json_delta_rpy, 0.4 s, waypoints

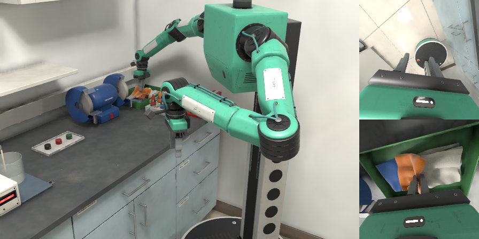R 287 -899 66, 7 7 -99, -76 -64 -10, 8. L 387 276 244, 0 0 -100, -1 -100 0, 54. Base. Camera 685 1357 832, -25 -88 -39, -96 27 1

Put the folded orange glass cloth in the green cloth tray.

{"right": {"position": {"x": -9.9, "y": -9.8, "z": -19.8}, "rotation": {"roll": -1.5, "pitch": 1.3, "yaw": 0.0}, "grip": 0.05}, "left": {"position": {"x": 0.0, "y": 0.1, "z": -0.1}}, "base": {"forward": 0.2, "left": 0.2, "turn_left": 0.0}}
